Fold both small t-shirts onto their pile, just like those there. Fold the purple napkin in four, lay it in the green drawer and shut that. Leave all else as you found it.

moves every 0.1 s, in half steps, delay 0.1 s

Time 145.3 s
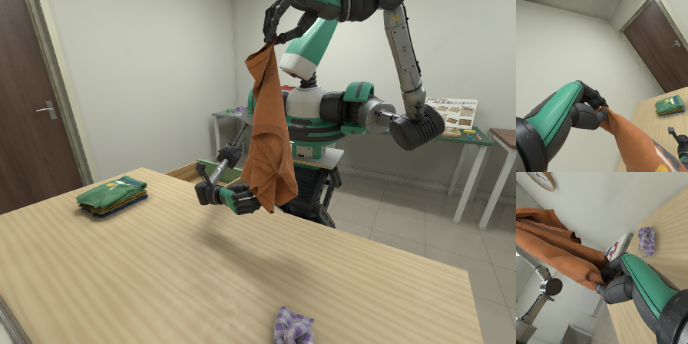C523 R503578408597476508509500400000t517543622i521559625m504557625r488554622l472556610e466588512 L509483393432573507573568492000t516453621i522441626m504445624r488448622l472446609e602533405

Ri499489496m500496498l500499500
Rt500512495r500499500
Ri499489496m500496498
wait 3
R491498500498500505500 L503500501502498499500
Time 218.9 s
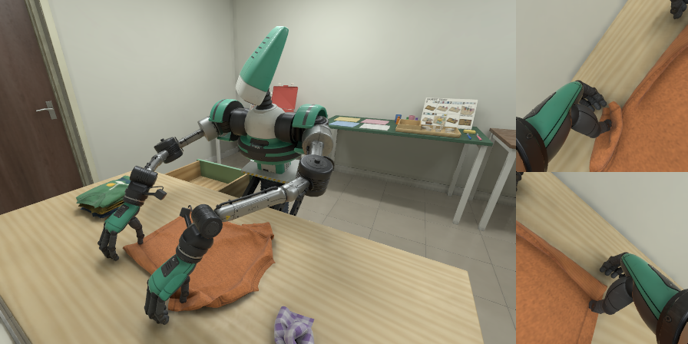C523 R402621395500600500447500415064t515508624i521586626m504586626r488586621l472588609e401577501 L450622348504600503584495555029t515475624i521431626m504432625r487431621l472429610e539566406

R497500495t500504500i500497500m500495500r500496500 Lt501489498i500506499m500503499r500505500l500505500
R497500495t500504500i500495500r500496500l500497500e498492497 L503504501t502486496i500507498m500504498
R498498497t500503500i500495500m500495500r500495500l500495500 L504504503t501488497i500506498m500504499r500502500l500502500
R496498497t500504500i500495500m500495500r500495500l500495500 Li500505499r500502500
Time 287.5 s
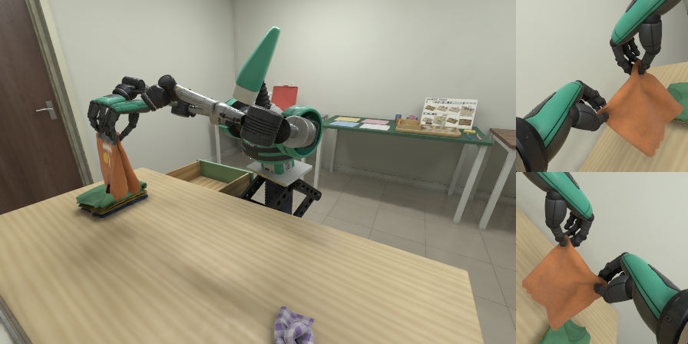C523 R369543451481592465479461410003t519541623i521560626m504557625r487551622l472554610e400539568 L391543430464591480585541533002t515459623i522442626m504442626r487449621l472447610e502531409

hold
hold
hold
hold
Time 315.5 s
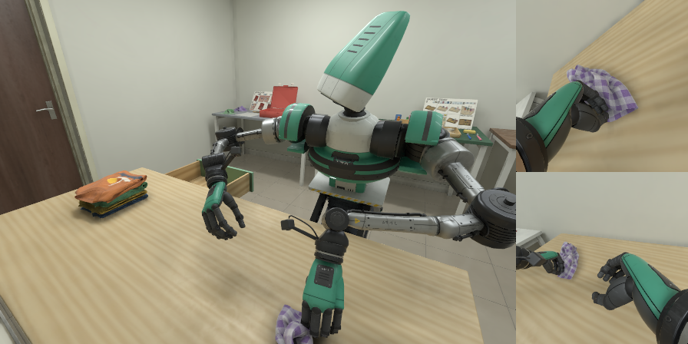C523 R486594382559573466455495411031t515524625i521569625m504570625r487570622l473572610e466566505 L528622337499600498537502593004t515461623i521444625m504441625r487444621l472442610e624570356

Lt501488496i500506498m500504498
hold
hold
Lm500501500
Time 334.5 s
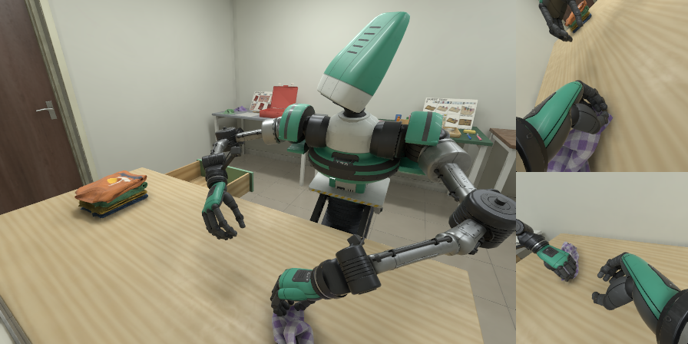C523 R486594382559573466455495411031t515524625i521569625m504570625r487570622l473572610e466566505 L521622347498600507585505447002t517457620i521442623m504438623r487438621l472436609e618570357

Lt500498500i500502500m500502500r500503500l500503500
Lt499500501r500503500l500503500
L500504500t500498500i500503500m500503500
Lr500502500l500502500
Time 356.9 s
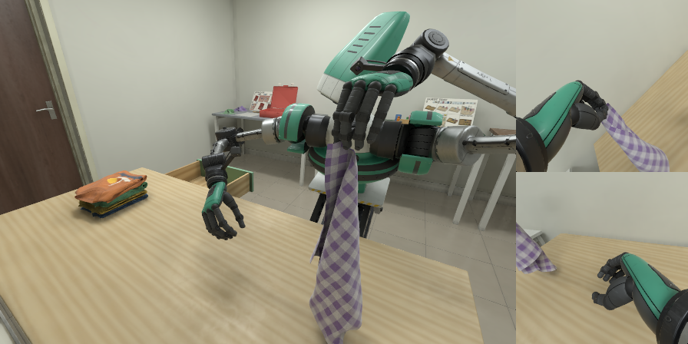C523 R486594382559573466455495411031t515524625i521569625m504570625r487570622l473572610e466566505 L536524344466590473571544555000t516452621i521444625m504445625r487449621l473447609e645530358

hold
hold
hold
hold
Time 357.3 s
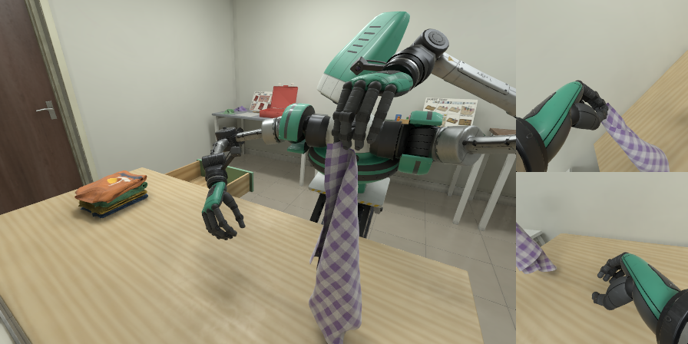C523 R486594382559573466455495411031t515524625i521569625m504570625r487570622l473572610e466566505 L536524344466590473571544555000t516452621i521444625m504445625r487449621l473447609e645530358

hold
hold
hold
hold
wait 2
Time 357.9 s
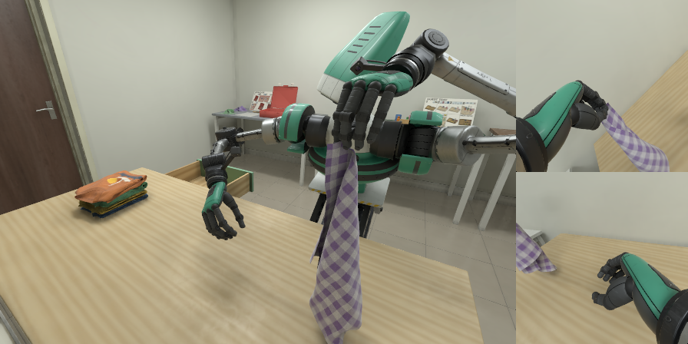C523 R486594382559573466455495411031t515524625i521569625m504570625r487570622l473572610e466566505 L536524344466590473571544555000t516452621i521444625m504445625r487449621l473447609e645530358

hold
hold
hold
hold
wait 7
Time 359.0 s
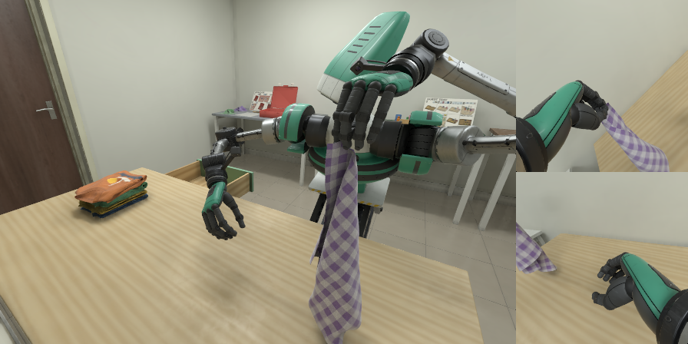C523 R486594382559573466455495411031t515524625i521569625m504570625r487570622l473572610e466566505 L536524344466590473571544555000t516452621i521444625m504445625r487449621l473447609e645530358

hold
hold
hold
hold
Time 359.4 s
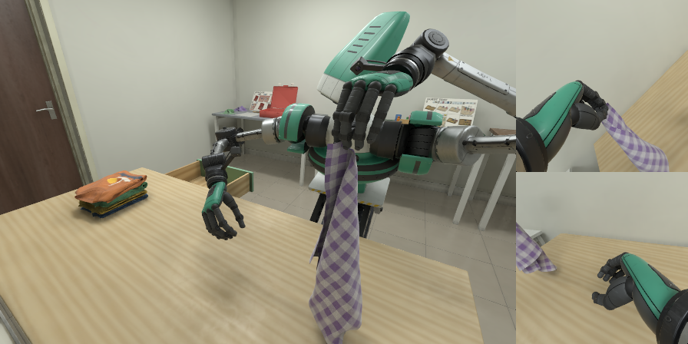C523 R486594382559573466455495411031t515524625i521569625m504570625r487570622l473572610e466566505 L536524344466590473571544555000t516452621i521444625m504445625r487449621l473447609e645530358

hold
hold
hold
hold
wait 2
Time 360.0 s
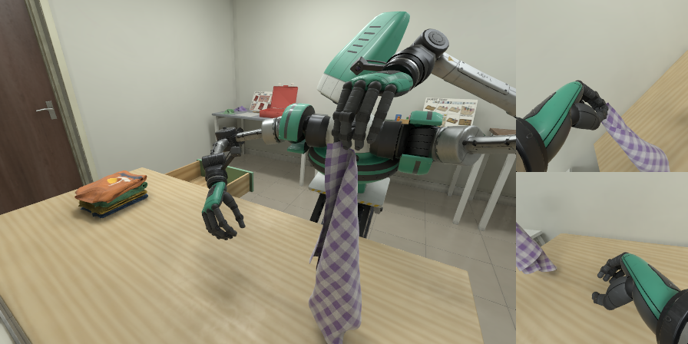C523 R486594382559573466455495411031t515524625i521569625m504570625r487570622l473572610e466566505 L536524344466590473571544555000t516452621i521444625m504445625r487449621l473447609e645530358

hold
hold
hold
hold
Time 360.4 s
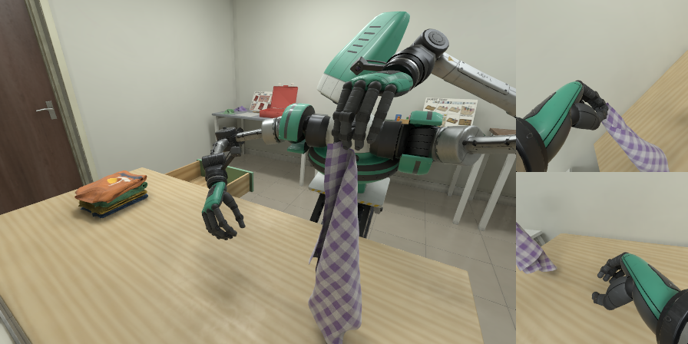C523 R486594382559573466455495411031t515524625i521569625m504570625r487570622l473572610e466566505 L536524344466590473571544555000t516452621i521444625m504445625r487449621l473447609e645530358

hold
hold
hold
hold
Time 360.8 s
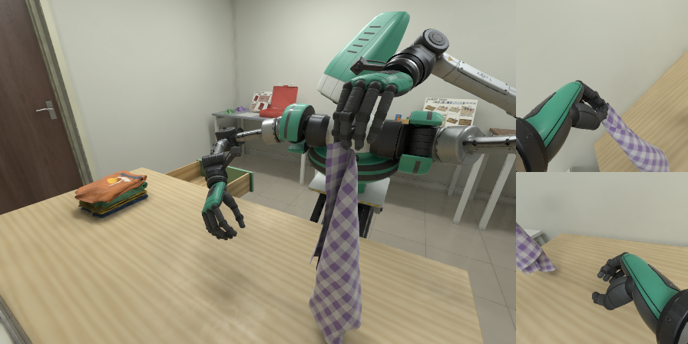C523 R486594382559573466455495411031t515524625i521569625m504570625r487570622l473572610e466566505 L536524344466590473571544555000t516452621i521444625m504445625r487449621l473447609e645530358

hold
hold
hold
hold
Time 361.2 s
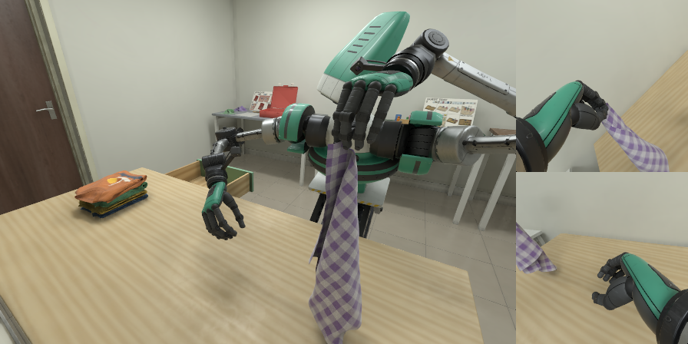C523 R486594382559573466455495411031t515524625i521569625m504570625r487570622l473572610e466566505 L536524344466590473571544555000t516452621i521444625m504445625r487449621l473447609e645530358

hold
hold
hold
hold
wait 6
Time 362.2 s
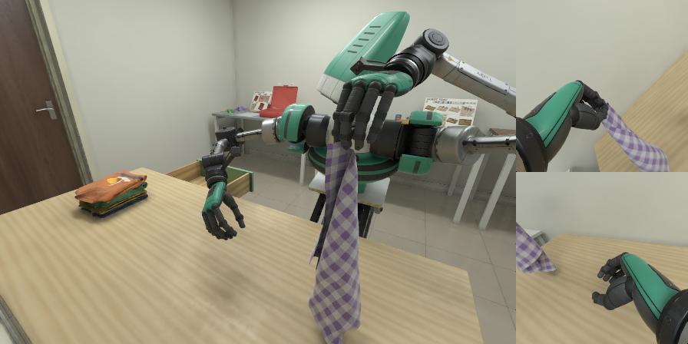C523 R486594382559573466455495411031t515524625i521569625m504570625r487570622l473572610e466566505 L536524344466590473571544555000t516452621i521444625m504445625r487449621l473447609e645530358

hold
hold
hold
hold
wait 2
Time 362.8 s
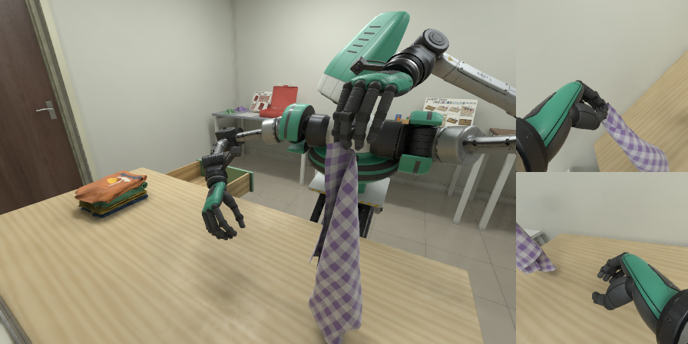C523 R486594382559573466455495411031t515524625i521569625m504570625r487570622l473572610e466566505 L536524344466590473571544555000t516452621i521444625m504445625r487449621l473447609e645530358

hold
hold
hold
hold
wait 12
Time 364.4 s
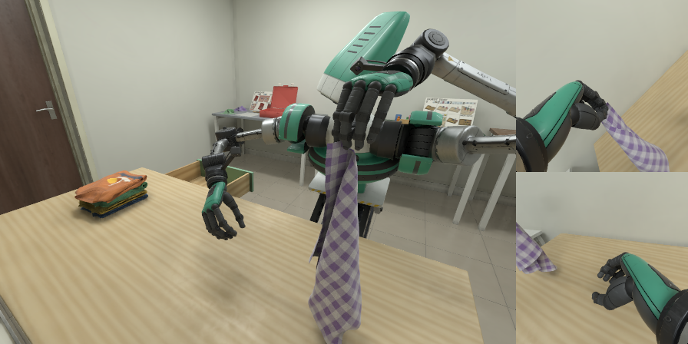C523 R486594382559573466455495411031t515524625i521569625m504570625r487570622l473572610e466566505 L536524344466590473571544555000t516452621i521444625m504445625r487449621l473447609e645530358

hold
hold
hold
hold
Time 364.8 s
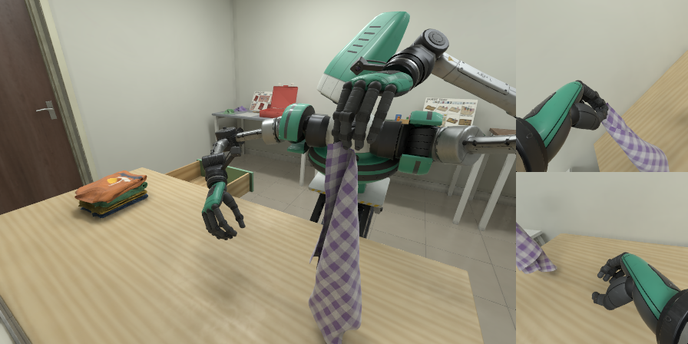C523 R486594382559573466455495411031t515524625i521569625m504570625r487570622l473572610e466566505 L536524344466590473571544555000t516452621i521444625m504445625r487449621l473447609e645530358

hold
hold
hold
hold
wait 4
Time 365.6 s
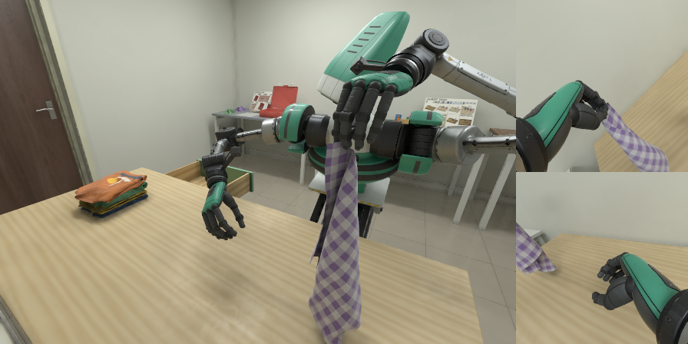C523 R486594382559573466455495411031t515524625i521569625m504570625r487570622l473572610e466566505 L536524344466590473571544555000t516452621i521444625m504445625r487449621l473447609e645530358

hold
hold
R504500500498502497500 L500498500500506500500
R510498497497502495500t500501500r500499500 L500496500501514497500
R513498495496502493500m500499500 L502494499501520497500
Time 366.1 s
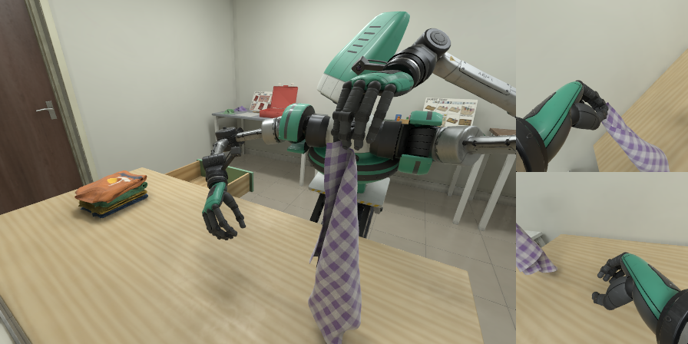C523 R487594382560572465454495411031t515524625i521569625m504570625r487570622l473572610e466566506 L535524344465590474573543553000t516452621i521444625m504445625r487449621l473447609e645530358

R516498496495504491500 L502494499499522498500
R516500496494504490500 L502494499499524498500
R518498495494504490500 L502494499499526498500
R519498494493506488500 L501494497501528497500
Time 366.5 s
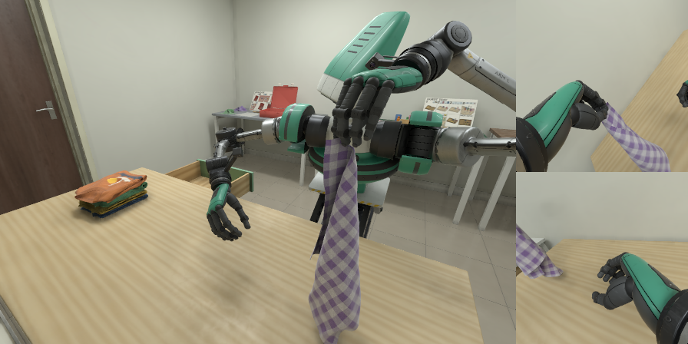C523 R490594380564566461452495413030t515524625i521569625m504569625r487570622l473572610e466566506 L536523344463591480582542540000t516452621i521444625m504445625r487449621l473447609e646532358

R518500492491506489500t500501500l500499500 L501494497501530497500
R518500492491506489500i500499500 L499492498501532497500e496504497
R521500493493506488500 L500492500501534497500
R521498493492506486500 L500492500500534496500
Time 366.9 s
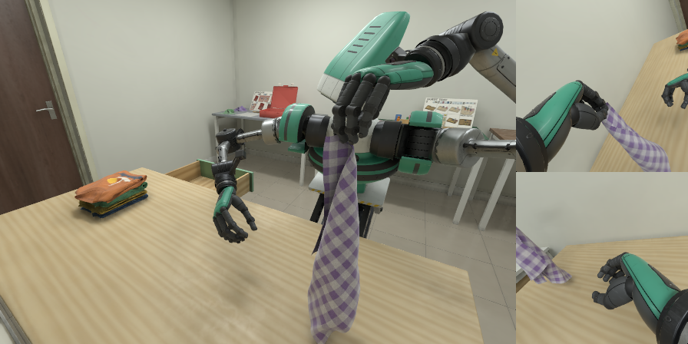C523 R495593378567558454447494415029t515525625i521569625m504569625r487570622l473572610e467568506 L536521344462592489590540520000t516452621i521444625m504445625r487449621l473447609e646534357

R523498492492506486500m500499500 L501494497500536496500
R523498492490506487500 L501492497500536496500
R525500491490506487500 L499492498500536496500
R526500493491506484500 L499492498500536496500
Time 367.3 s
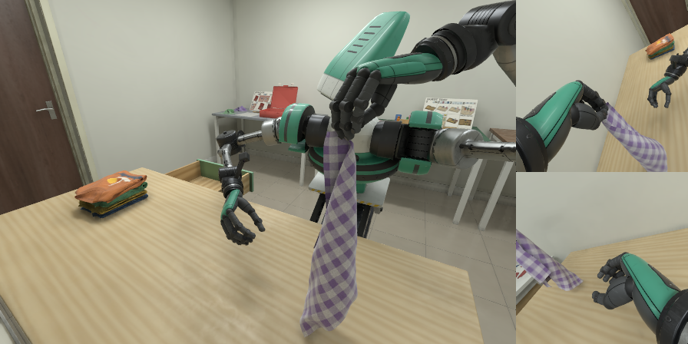C523 R500593376570548448443495418029t515525625i521568625m504568625r487570622l473572610e467570506 L536520344463593499593537495000t516452621i521444625m504445625r487449621l473447609e641535356

R524498493491506484500r500499500l500499500e505520497 L499492498501536497500
R523498492490506487500e509526495 L499492498499536498500
R523500492490506487500 L499492498499534498500
R526500493492506486500 L500490500500534496500
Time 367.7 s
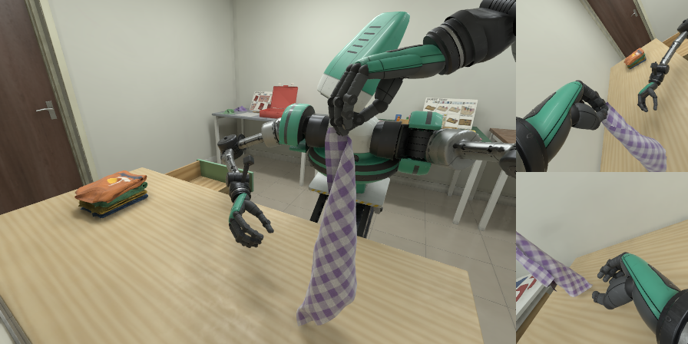C523 R505592374572536441439496421028t515525625i521568625m504568625r487569622l473571610e469575505 L536519344466594508589535470000t516452621i521444625m504445625r487449621l473447609e632535355

R524500493492506486500t500501500 L500492500500534496500
R521500493493506488500i500499500m500499500 L497492499500532496500
R520500491493506488500 L497494499500530496500
R520500491493504488500 L499494498498528497500
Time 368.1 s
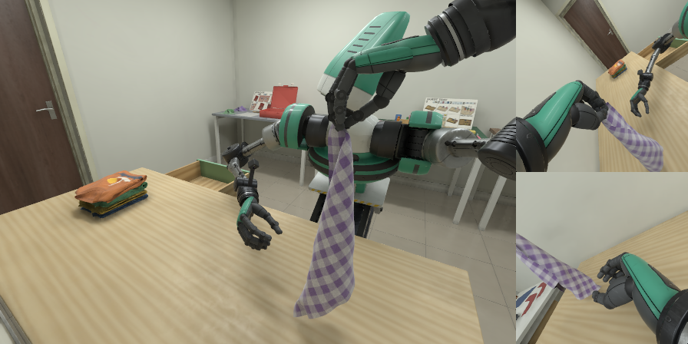C523 R510591372573526436435498424027t515526625i521568625m504568625r487569622l473571610e474586505 L535517344472595516579532449000t516452621i521444625m504445625r487449621l473447609e621532356

R519500494492504491500 L500492500498526497500
R518500495492504491500 L500492500500524496500
R516500496495504491500 L498494501500524496500
R514500497496504493500 L497496499499520498500
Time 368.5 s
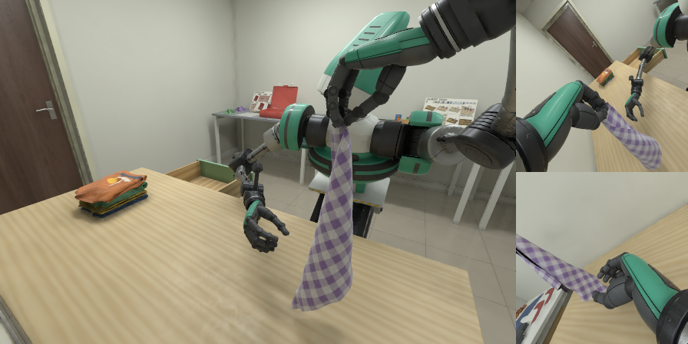C523 R514591370573516433432499426027t515526625i521567625m504567625r487569622l473571610e480595503 L536516344478595521569531434000t516452621i521444625m504445625r487449621l473447609e611527359

R511498496496504493500 L498496501499516498500
R508498498497502495500 L501498502499510498500
L501498502
hold
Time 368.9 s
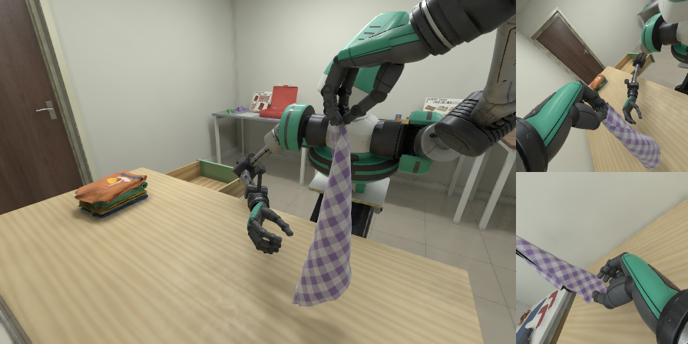C523 R515591370572512431431500428027t515526625i521567625m504567625r487569622l473571610e485601503 L535515344481595523562530427000t516452621i521444625m504445625r487449621l473447609e603522364

R500500500
hold
hold
hold
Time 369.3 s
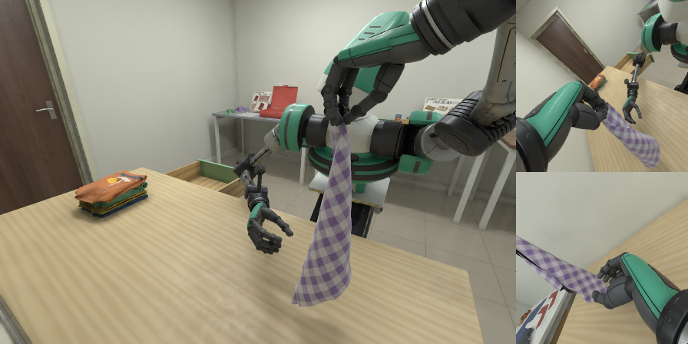C523 R515591370572512431431500428027t515526625i521567625m504567625r487569622l473571610e485601503 L535515344481596523562530427000t516452621i521444625m504445625r487449621l473447609e603522364

hold
hold
hold
hold
hold
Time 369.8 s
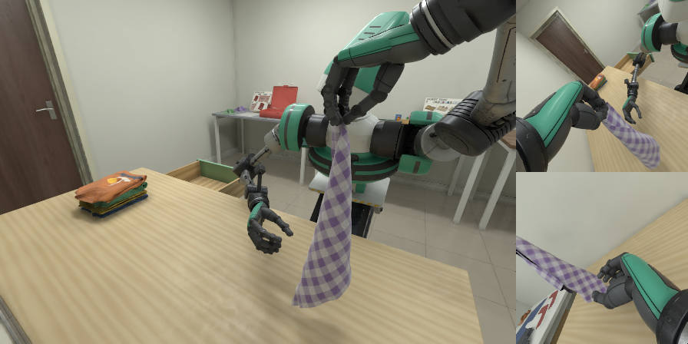C523 R515591370572512431431500428027t515526625i521567625m504567625r487569622l473571610e485601503 L535515344481596522562530427000t516452621i521444625m504445625r487449621l473447609e603522364

hold
hold
hold
hold
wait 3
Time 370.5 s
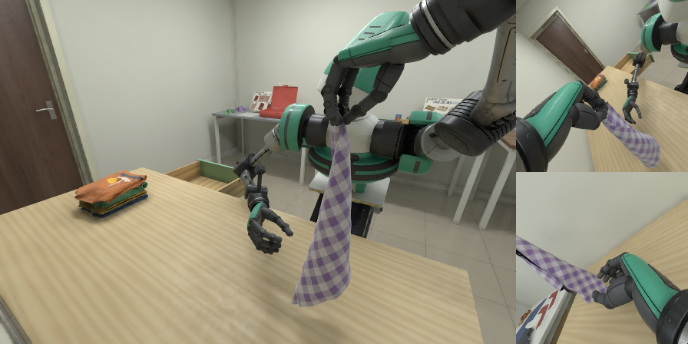C523 R515591370572512431431500428027t515526625i521567625m504567625r487569622l473571610e485601503 L535515344481596522562530427000t516452621i521444625m504445625r487449621l473447609e603522364

hold
hold
hold
hold
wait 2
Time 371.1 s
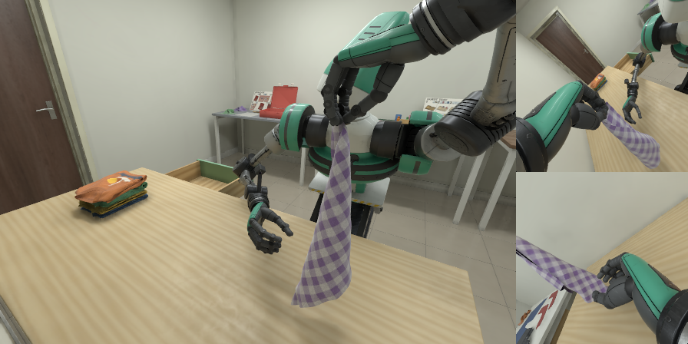C523 R515591370572512431431500428027t515526625i521567625m504567625r487569622l473571610e485601503 L535515344481596523562530427000t516452620i521444625m504445625r487449621l473447609e603522364

hold
hold
hold
hold
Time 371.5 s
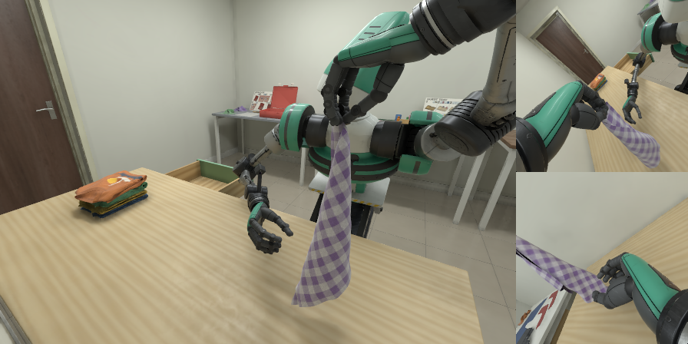C523 R515591370572512431431500428027t515526625i521567625m504567625r487569622l473571610e485601503 L535515344481596522562530427000t516452620i521444625m504445625r487449621l473447609e603522364

hold
hold
hold
hold
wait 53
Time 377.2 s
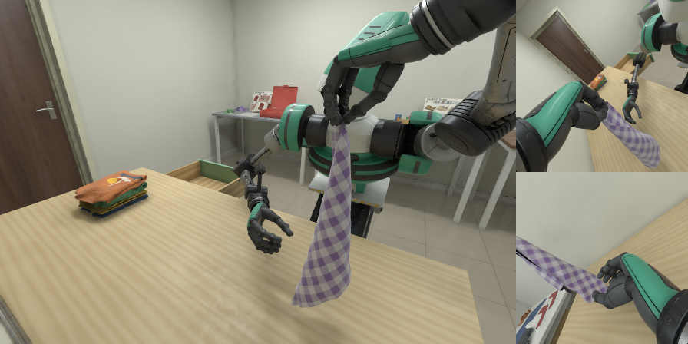C523 R515591370572512431431500428027t515526625i521567625m504567625r487569622l473571610e485601503 L535515344481596522562530427000t516451620i521444625m504445625r487449621l473447609e603522364

hold
hold
hold
hold
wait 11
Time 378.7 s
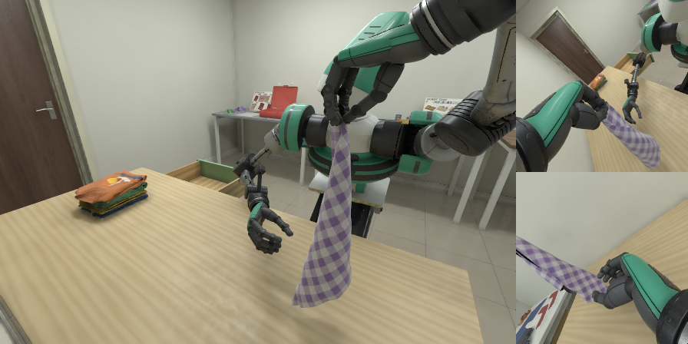C523 R515591370572512431431500428027t515526625i521567625m504567625r487569622l473571610e485601503 L535515344481596522562530427000t516451620i521444625m504445625r487449621l473447609e603522364

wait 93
R504498500500502500500 L502498499500494500500
R507498501500506500500 L502498499500486500500
R512500500500508500500 L503498501501480502500e545520477
R513500499500508500500e531528498 L503498501501478502500
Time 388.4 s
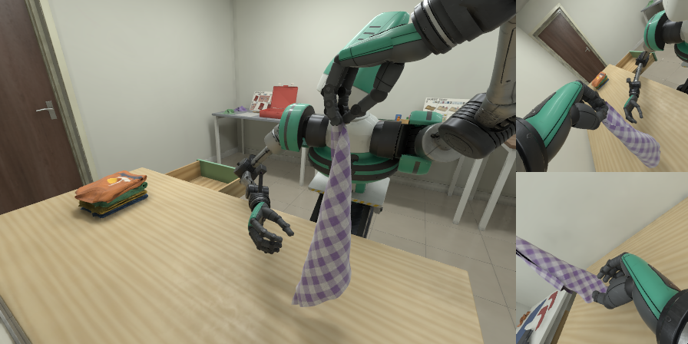C523 R516590370570512430429500429027t515526625i521567625m504567625r487569622l473571610e487603503 L535515344480596521565529430000t516451620i521444625m504445625r487449621l473447609e605524362

R513500499500510500500e535526497 L503498501501476502500
R513498499500510500500e544528496 L501496502501474502500
R515502498500510500500e550532495 L501500502501472502500
R515498498500512500500e552532494 L501496502501470502500
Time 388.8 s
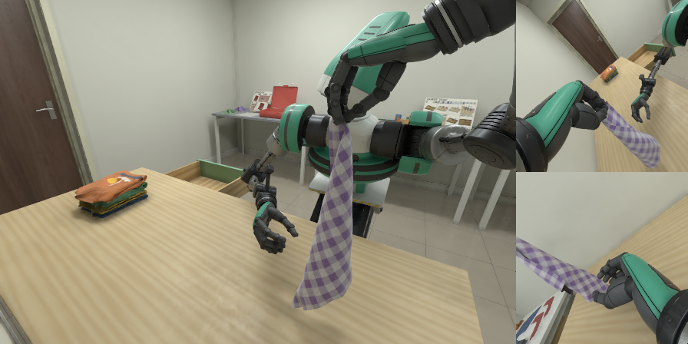C523 R518591369565512425425500434027t515526625i521567625m504567625r487569622l473571610e495609502 L536515344476595518577530443000t516451620i521444625m504445625r487449621l473447609e615527358

R515500498500512500500e552530494 L501498502501470502500
R515500498500512500500 L501498502501470502500
R515498498500510500500 L501498502501470502500
R513498499500510500500 L502498503501472502500
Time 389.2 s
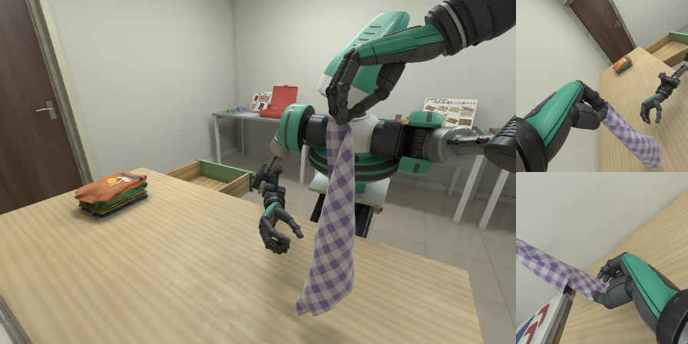C523 R521590369558512420419500441027t515526625i521567625m504567625r487569622l473571610e506616501 L535515344471595512587531462000t516451620i521444625m504445625r487449621l473447609e624530356

R513500499500510500500 L502498503501476502500
R513500499500510500500 L501496502500478500500
R511498499500508500500 L500498500498480501500
R509498500500506500500 L501498502499484503500
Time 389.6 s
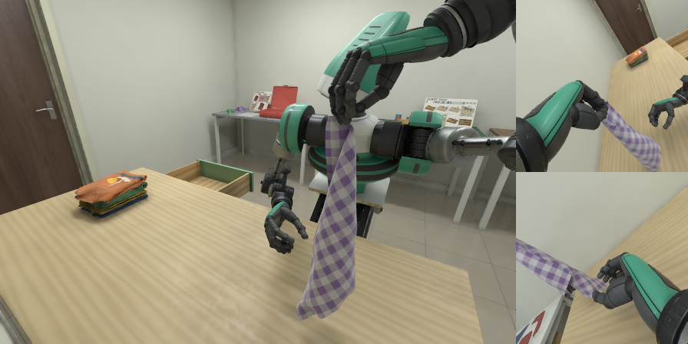C523 R524590368552512416415500447027t515526625i521567625m504567625r487569622l473571610e517620500 L536514344469595507593532479000t516451620i521444625m504445625r487449621l473447609e631530356

L501498502501490502500
hold
hold
L500500500
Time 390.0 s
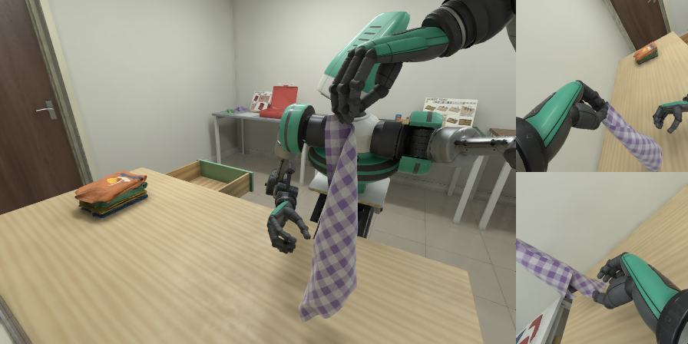C523 R525590368550512414414500450027t515526625i521567625m504567625r487569622l473571610e521621499 L536514344467594505594533487000t516451620i521444625m504445625r487449621l473447609e633531356

hold
hold
hold
hold
hold
